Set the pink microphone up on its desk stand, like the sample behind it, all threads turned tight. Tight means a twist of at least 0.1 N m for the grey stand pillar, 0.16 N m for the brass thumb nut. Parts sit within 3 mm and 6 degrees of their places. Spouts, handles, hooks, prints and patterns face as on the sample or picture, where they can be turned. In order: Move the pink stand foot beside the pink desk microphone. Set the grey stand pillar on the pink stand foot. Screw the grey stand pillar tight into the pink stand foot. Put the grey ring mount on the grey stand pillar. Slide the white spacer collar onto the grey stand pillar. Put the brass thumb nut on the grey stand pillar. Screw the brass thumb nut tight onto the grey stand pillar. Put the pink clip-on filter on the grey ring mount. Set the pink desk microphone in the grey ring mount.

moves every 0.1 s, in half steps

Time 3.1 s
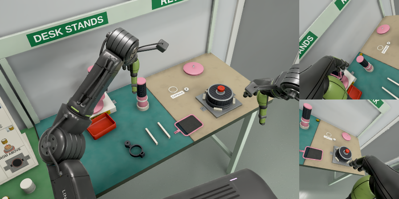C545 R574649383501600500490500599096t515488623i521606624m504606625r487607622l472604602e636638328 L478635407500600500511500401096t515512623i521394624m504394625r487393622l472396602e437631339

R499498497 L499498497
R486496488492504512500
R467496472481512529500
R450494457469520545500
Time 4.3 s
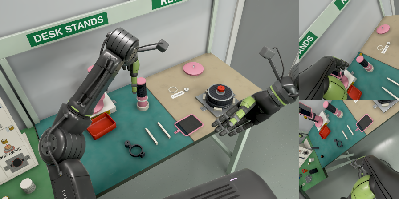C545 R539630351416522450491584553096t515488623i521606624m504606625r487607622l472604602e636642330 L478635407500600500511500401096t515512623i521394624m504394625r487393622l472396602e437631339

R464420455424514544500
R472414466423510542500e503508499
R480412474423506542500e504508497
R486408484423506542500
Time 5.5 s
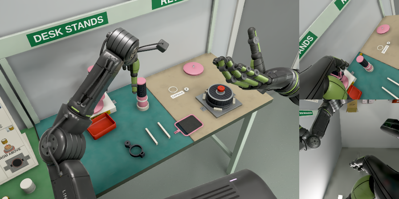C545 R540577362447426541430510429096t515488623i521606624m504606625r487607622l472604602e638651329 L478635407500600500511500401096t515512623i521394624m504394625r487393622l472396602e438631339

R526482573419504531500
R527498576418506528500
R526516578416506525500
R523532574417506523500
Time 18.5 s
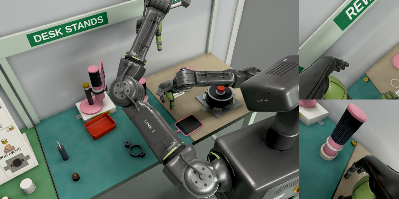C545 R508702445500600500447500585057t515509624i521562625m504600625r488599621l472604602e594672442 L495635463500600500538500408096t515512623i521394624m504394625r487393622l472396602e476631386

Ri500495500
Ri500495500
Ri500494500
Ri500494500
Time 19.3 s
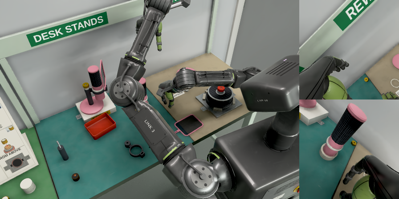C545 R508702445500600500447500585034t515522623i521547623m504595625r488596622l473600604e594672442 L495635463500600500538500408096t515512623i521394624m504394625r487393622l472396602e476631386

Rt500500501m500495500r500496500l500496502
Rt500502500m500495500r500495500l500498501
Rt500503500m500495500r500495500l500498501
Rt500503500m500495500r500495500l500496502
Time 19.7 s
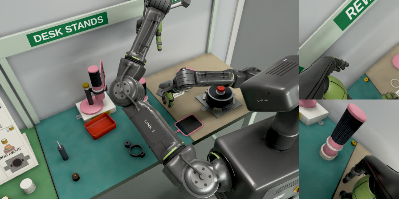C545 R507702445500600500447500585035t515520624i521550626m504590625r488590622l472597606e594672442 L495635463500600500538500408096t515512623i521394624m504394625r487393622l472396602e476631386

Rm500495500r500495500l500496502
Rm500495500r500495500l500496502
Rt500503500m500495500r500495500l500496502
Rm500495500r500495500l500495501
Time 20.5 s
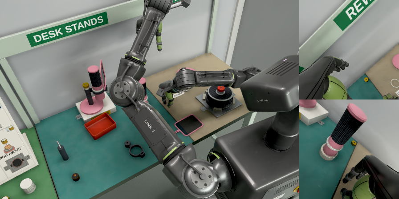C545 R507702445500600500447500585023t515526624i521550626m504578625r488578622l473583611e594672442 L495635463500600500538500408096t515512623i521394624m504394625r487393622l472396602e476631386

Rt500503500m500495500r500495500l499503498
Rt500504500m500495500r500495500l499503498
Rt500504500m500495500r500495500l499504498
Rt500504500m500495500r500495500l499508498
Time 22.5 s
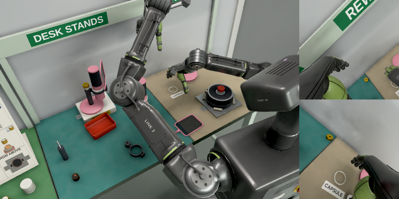C545 R522698473500600500447500585096t516478618i521615618m504615620r488614617l473609599e610671447 L495635463500600500538500408096t515512623i521394624m504394625r487393622l472396602e476631386

R550500592t500499500l499504497
R550500588
R545500579
R538498566500500500500
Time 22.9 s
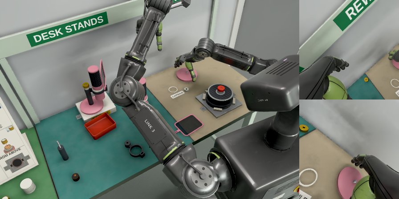C545 R533698493500600500447500585096t515478618i521616618m504616619r488617616l472613596e617669448 L495635463500600500538500408096t515512623i521394624m504394625r487393622l472396602e476631386

R528496548
R518498531
R509498513
hold
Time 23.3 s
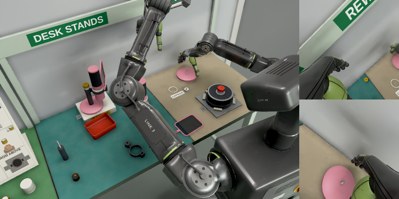C545 R537698501500600500447500585096t515478618i521616618m504616619r488617616l472613596e618669448 L495635463500600499538500408096t515512623i521394624m504394625r487393622l472396602e476631386

hold
hold
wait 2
R499500497
hold
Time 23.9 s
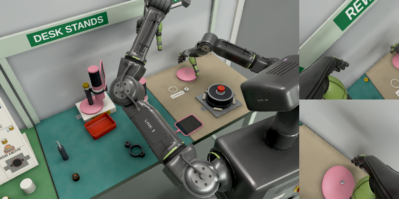C545 R537698501500600500447500585096t515478618i521616618m504616619r488617616l472613596e618669448 L495635463500600499538500408096t515512623i521394624m504394625r487393622l472396602e476631386

R499498497
hold
hold
R497510496
R493522496
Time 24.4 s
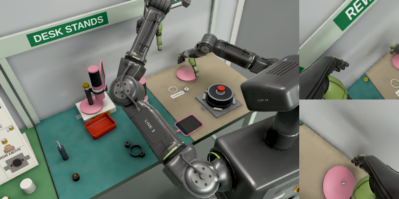C545 R536700500500600500447500585096t515478618i521616618m504616619r488617616l472613596e618669448 L495635463500600500538500408096t515512623i521394624m504394625r487393622l472396602e476631386

R495528497
R498526499t500505503i500495503m500495503r500494503l500495504
R501524498
R502516496i500495503m500495503r500494503
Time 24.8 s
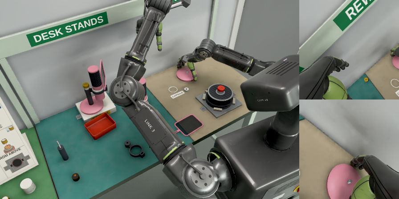C545 R536706500500600500447500585096t515481620i521612621m504612622r488612619l472609599e617673448 L495635463500600499538500408096t515512623i521394624m504394625r487393622l472396602e476631386

R501508498t500507503i500495503m500495503r500496503l500492505
Rt500506503i500496503m500496503r500496502
Ri500495502m500495502r500496502
Rt500505502i500495502m500495501r500494501l500499501
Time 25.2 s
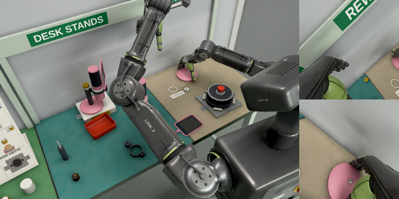C545 R535707501500600500447500585096t515487623i521608623m504607625r488607621l472602603e617673448 L495635463500600499538500408096t515512623i521394624m504394625r487393622l472396602e476631386

Rt500505501i500499500m500494500
Rt500504501i500501500m500501500r500495500
Rt500506502i500497501m500497501l500498501
Rt500525504i500487503m500492501
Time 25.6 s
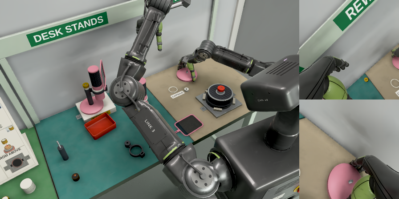C545 R536707500500600500447500585096t515490624i521607624m504606625r488602621l472601604e617673448 L495635463500600500538500408096t515512623i521394624m504394625r487393622l472396602e476631386

Rt501542502i499478504m500485501
Rt501548500i499476504m500484501r500499500
R499494497t501549500i499474505m500482501r500491501l500498501
R496480494
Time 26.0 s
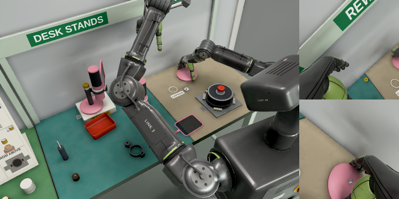C545 R535706500500600499447501585096t516493624i521606624m504605625r487601621l472600605e617673448 L495635463500600499538500408096t515512623i521394624m504394625r487393622l472396602e476631386

R488466487502498501500m501481501
R463466470502496501500r501492501e478478500
R438476451502494501500
R423488434502492501500
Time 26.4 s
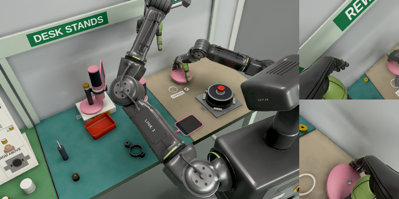C545 R526702493500600500444500583096t516492624i521604625m504604626r487599622l472599605e612670448 L495635463500600499538500408096t515512623i521394624m504394625r487393622l472396602e476631386

R422492425502492501500
R431494414500492500500
R445494405500492500500
R459494399500490500500
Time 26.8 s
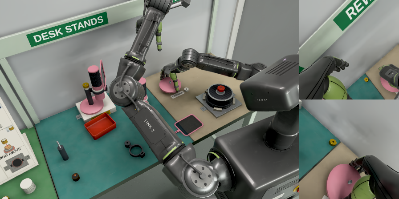C545 R512702474500600500439500579096t516492624i521604625m504604626r488599622l472599605e603671445 L495635463500600499538499408096t515512623i521394624m504394625r487393622l472396602e476631386

R470494395499490502500e483504494
R480494402499492502500t499549500i499476504e487502495
R488494413500492500500e485504495
R495502435t503531487i500475497m500477497r500495500l501493503e489508495
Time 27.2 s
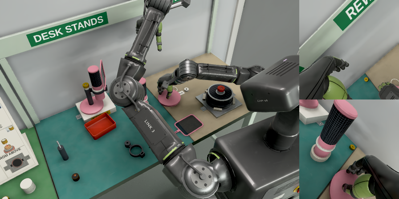C545 R507701454500600501434499575029t515539625i520580629m505587626r488593622l472599605e599672444 L495635463500600500538500408096t515512623i521394624m504394625r487393622l472396602e476631386

R497502453498496499500t505528481i500469490m500471495l501481504e491504495
R499500475t499499501i501516497m499495499r499497499l500503498
Rt497483508i500518500m500497501r499497499l500500501
Rt497480509i500505501m500500502r500496500l500493500
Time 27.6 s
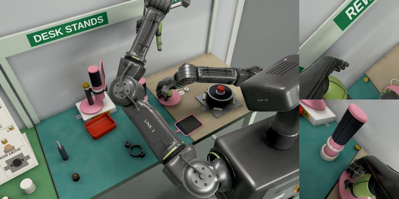C545 R507702449500600500433500574019t515543623i521582626m504572625r487588621l472594607e598672443 L495635463500600499538500408096t515512623i521394624m504394625r487393622l472396602e476631386

Rt499494503i500495499m500497501r500495500l500488503
Ri500495499m500496500r500495500
Rt500502500i500494500m500495500r500495500l500495500
Rt500503500i500495500m500495500r500495500
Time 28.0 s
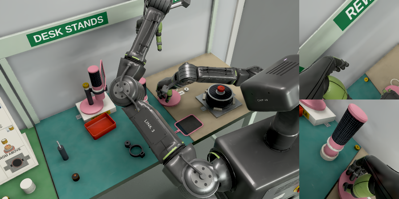C545 R507702449500600500433500574013t515540624i521572625m504565625r488582622l472580609e598672443 L495635463500600500538500408096t515512623i521394624m504394625r487393622l472396602e476631386

Rt500503500m500495500r500495500
Ri500495500m500495500r500495500l500495500
Ri500495500m500495500r500495500l500495500
Ri500495500m500495500r500495500l500495500
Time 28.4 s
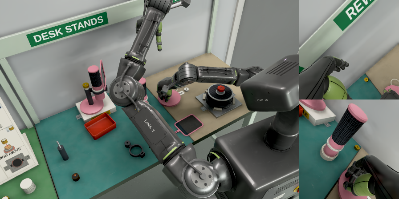C545 R507702449500600500433500574004t515543624i521566625m504559625r488576622l472574609e598672443 L495635463500600500538500408096t515512623i521394624m504394625r487393622l472396602e476631386

Ri500495500m500495500r500495500l500495500
Ri500495500m500495500r500495500l500495500
R501488498t500482500i500505500m500512500r500496500l500499500
R503472499t500476500i500512500m500518500r500503500l500506500
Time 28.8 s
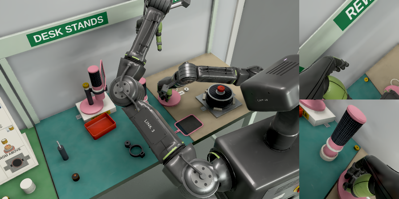C545 R507700449500600500433500574012t515536625i521565625m504561625r488570622l472570609e598672443 L495635463500600500538500408096t515512623i521394624m504394625r487393622l472396602e476631386

R507466508
R516476526m500509500
R521486538
R520494535
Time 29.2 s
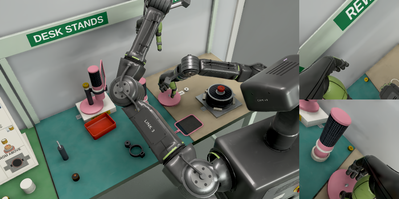C545 R510696455500600500433500574039t515519625i521574626m504574625r488575622l472576609e600670445 L495635463500600500538500408096t515512623i521394624m504394625r487393622l472396602e476631386

R513498522m500501500
R507500508
R503498499
hold
hold
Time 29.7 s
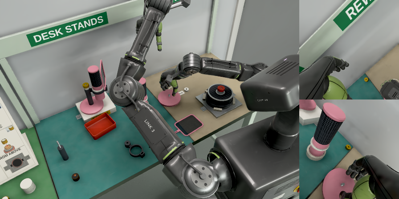C545 R511696457500600500433500574040t515519625i521574626m504574625r488575622l472576609e602670445 L495635463500600500538500408096t515512623i521394624m504394625r487393622l472396602e476631386

hold
R503510499t500506500i500495500m500495500r500495500l500495500
R502522501
R502524501i500494500m500495500r500495500l500495500
